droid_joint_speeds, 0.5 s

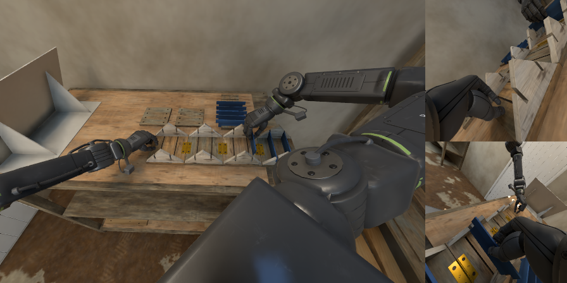R joints 60 117 -83 118 137 -54 -80, 277 -422 92, -2 6 -100, 51 86 4, 0, tips 13 33 104, 18 47 105, 3 44 105, -11 40 102, -23 42 91. L joints 92 4 -127 74 45 11 53, 535 -162 37, 10 -41 -91, -22 88 -42, 0, tips 13 -31 105, 13 -49 105, 5 -37 62, -8 -34 56, -18 -33 50. Torso joints 721. Base. Head -44 50. Camera 106 -56 526, 46 -44 -77, -70 -72 0

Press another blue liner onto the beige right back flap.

[-0.01, 0.02, -0.07, 0.06, -0.07, 0.14, -0.04, 1.00, 0.000, 0.000, 0.000, 0.000, 0.000, 0.000, 0.000, 0.000, 0.000, 0.000, 0.000, 0.000, 0.000, 0.000, 0.000, 0.00, 0.00, 0.00, 0.00, 0.00, 0.00, 0.00, 0.86, 0.000, 0.000, 0.000, 0.000, 0.000, 0.000, 0.000, 0.000, 0.000, 0.000, 0.000, 0.000, 0.000, 0.000, 0.000, 0.000, 0.000, 0.000, 0.000, 0.00, 0.00]
